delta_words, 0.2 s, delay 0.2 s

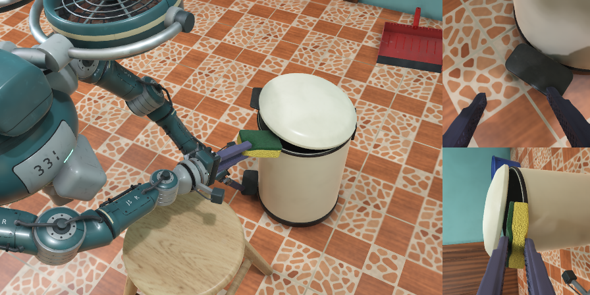R -4 793 646, 72 30 62, -26 95 -16, 20. L -44 1129 813, 39 87 29, 51 6 -86, 80. Camera 1183, -6 77 64, 100 7 0

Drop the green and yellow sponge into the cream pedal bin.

R left 1 down 4 near 1 tipleft 1 close 1 L right 0 tipaway 1 open 1
